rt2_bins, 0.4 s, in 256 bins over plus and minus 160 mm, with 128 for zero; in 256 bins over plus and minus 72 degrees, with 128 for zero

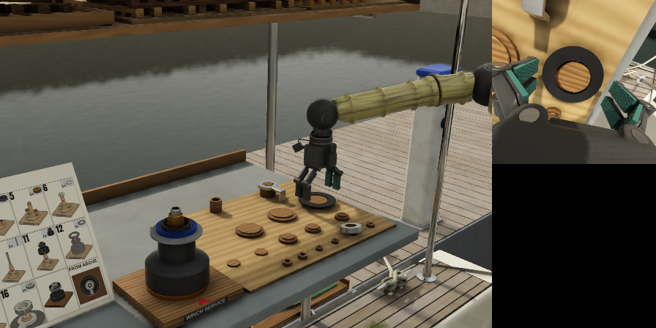R 699 -400 44, 0 0 -100, -38 -93 0, 112. Camera 210 1055 684, 42 -84 -34, -89 -45 1

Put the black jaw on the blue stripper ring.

0 128 128 114 128 128 128 1
